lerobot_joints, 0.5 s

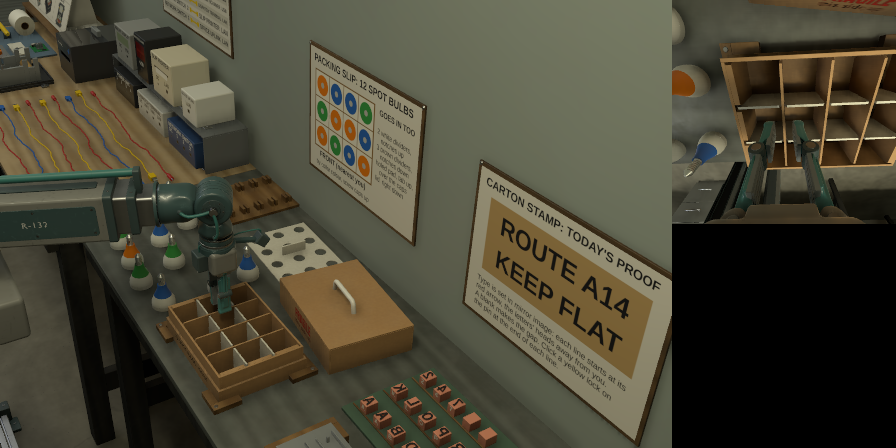R joints 26 92 19 13 0 -92 -25, 493 -212 905, 0 0 -100, 0 -100 0, 22. Torso joints 627. Base. Camera -1 -1416 1868, 46 72 -52, 85 -52 2
{"j1.pos": 25.6, "j2.pos": 91.8, "j3.pos": 18.9, "j4.pos": 12.7, "j5.pos": 0.0, "j6.pos": -91.8, "j7.pos": -25.3, "grip.pos": 23, "t1.pos": 626.7, "forward.pos": 0.0, "left.pos": 0.0, "turn_left.pos": 0.0}

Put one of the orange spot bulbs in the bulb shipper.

{"j1.pos": 15.1, "j2.pos": 97.5, "j3.pos": 21.8, "j4.pos": 15.8, "j5.pos": 0.0, "j6.pos": -97.4, "j7.pos": -15.4, "grip.pos": 37, "t1.pos": 626.6, "forward.pos": 0.0, "left.pos": -0.2, "turn_left.pos": 0.0}
